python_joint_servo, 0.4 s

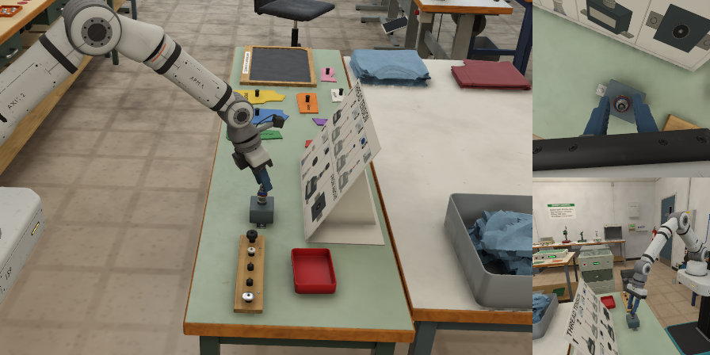R joints -27 46 87 0 26 -1, 675 312 100, 31 16 -94, 46 -89 1, 31. Torso joints 514. Base. Camera 682 -992 877, 0 86 -50, 100 2 3
arm.servo_j([-0.470, 0.806, 1.514, -0.005, 0.462, -0.010])
arm.gripper.move(0.031)
torso.move(0.514)
base.move(0.000, 0.000, 0.000)

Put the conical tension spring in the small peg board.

arm.servo_j([-0.469, 0.818, 1.518, -0.002, 0.445, -0.014])
